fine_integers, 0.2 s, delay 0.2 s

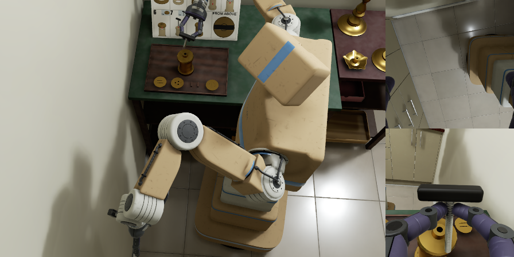R 402 -381 212, 14 94 -30, 97 -8 21, 4, tips 0 -10 145, 0 10 146. L 344 442 294, 0 0 -100, 0 -100 0, 126, tips 0 75 146, 0 -74 147. Base. Camera 141 619 1432, 10 -43 -90, -98 -22 -1
40158,-38102,21152,-14308,-15430,-12758,366,0,-1039,14547,0,987,14590,34442,44170,29385,31414,0,-30,12610,0,7457,14601,0,-7409,14653,0,0,0

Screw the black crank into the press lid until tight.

40560,-36156,22748,-14136,-12620,-12087,0,0,-238,14146,0,-212,14040,34443,44156,29390,31410,1,-49,12610,0,7458,14601,0,-7410,14652,-2,10,4
